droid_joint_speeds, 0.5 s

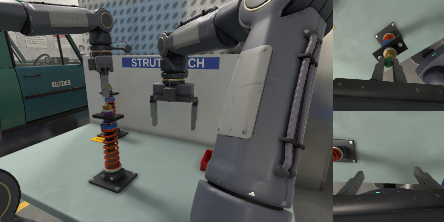R joints -17 30 23 82 -27 85 45, 444 -35 259, 0 0 -100, 0 -100 0, 110. L joints -7 18 10 72 -22 96 -31, 466 213 336, 0 0 -100, -73 -68 0, 18. Torso joints 410. Base. Camera -92 -199 455, 91 32 -27, 33 -95 -1

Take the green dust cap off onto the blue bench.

[0.00, 0.00, 0.00, 0.00, 0.00, 0.00, 0.00, 0.00, 0.31, 0.22, -0.06, -0.42, -0.06, 0.05, -0.74, 1.00, 0.000, 0.000, 0.000, 0.000]
